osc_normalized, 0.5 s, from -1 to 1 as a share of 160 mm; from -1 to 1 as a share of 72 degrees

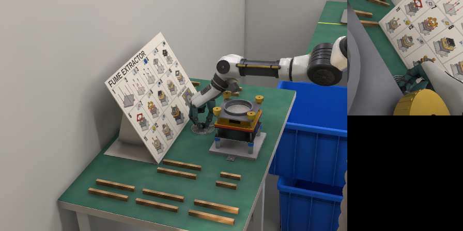R 542 -454 20, 0 0 -100, 97 24 0, 7, tips 15 37 124, 24 59 125, 6 59 125, -10 40 66, -21 39 60. Base. Camera 420 980 893, 13 -85 -50, -99 -12 -6

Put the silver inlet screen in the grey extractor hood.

[0.002, 0.000, 0.037, 0.000, 0.000, 0.000, 1.00, 0.001, 0.004, -0.005, 0.000, -0.009, -0.007, -0.003, -0.009, -0.002, 0.001, 0.004, -0.031, 0.005, 0.007, -0.021, 0.000, 0.000, 0.000]
